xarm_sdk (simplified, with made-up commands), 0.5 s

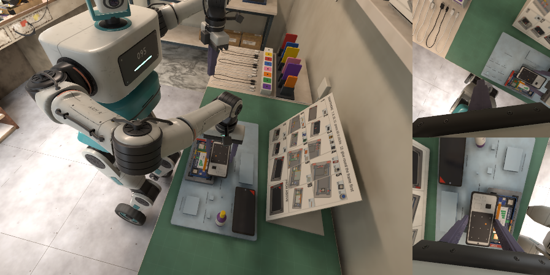R 457 -50 858, 1 0 -100, -98 -18 -1, 76. L 316 197 1042, 0 0 -100, 72 -69 0, 0. Base. Camera 530 -504 1505, -18 62 -77, 93 35 6
right.set_servo_cartesian([456.8, -50.3, 858.4, -179.4, -0.1, -79.4])
right.set_gripper_position(507)
left.set_servo_cartesian([316.0, 197.2, 1042.2, -179.9, -0.2, 46.1])
left.set_gripper_position(0)
base.move(0.0, 0.0, 0.0)

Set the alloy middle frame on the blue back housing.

right.set_servo_cartesian([398.5, -61.8, 849.8, -180.1, -0.1, -79.4])
right.set_gripper_position(475)
left.set_servo_cartesian([315.9, 197.4, 1042.3, -179.9, -0.2, 46.1])
left.set_gripper_position(2)
